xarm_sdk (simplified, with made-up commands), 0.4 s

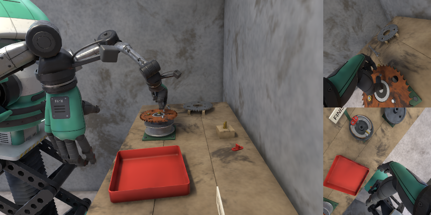R 451 -337 1046, 1 75 -67, -1 -67 -75, 96, tips 15 -12 123, 21 106 124, 4 106 125, -13 107 122, -28 104 102. L 565 171 924, 1 0 -100, -14 -99 0, 11, tips 17 -29 107, 17 -66 108, 6 -44 74, -10 -40 66, -21 -39 59. Base. Camera 654 -775 1249, -10 94 -32, 99 8 -7
right.set_servo_cartesian([451.0, -336.5, 1045.5, -131.8, 0.2, -0.6])
right.set_gripper_position(850)
right.move_thumb(15.0, -12.1, 123.0)
right.move_index(21.1, 105.7, 124.2)
right.move_middle(4.0, 106.4, 125.3)
right.move_ring(-12.5, 106.7, 121.6)
right.move_little(-28.2, 104.4, 102.2)
left.set_servo_cartesian([565.2, 171.1, 924.2, -179.7, -0.3, -8.2])
left.set_gripper_position(99)
left.move_thumb(17.5, -28.5, 106.6)
left.move_index(17.3, -65.6, 108.2)
left.move_middle(6.4, -43.8, 73.8)
left.move_ring(-10.0, -40.3, 65.9)
left.move_little(-21.4, -38.7, 59.4)
base.move(0.0, 0.0, 0.0)

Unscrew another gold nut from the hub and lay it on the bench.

right.set_servo_cartesian([451.1, -336.1, 1045.4, -131.9, 0.2, -0.6])
right.move_thumb(14.9, -12.0, 123.1)
right.move_index(21.1, 105.6, 124.2)
right.move_ring(-12.6, 106.7, 121.6)
right.move_little(-28.2, 104.3, 102.2)
left.set_servo_cartesian([565.9, 171.3, 919.4, -180.0, 0.1, -62.2])
left.move_thumb(17.4, -27.9, 106.8)
left.move_index(17.1, -65.5, 108.0)
left.move_middle(6.4, -44.0, 73.9)
left.move_ring(-10.1, -40.4, 65.6)
left.move_little(-21.0, -38.8, 59.6)
base.move(-0.1, 0.1, 0.0)
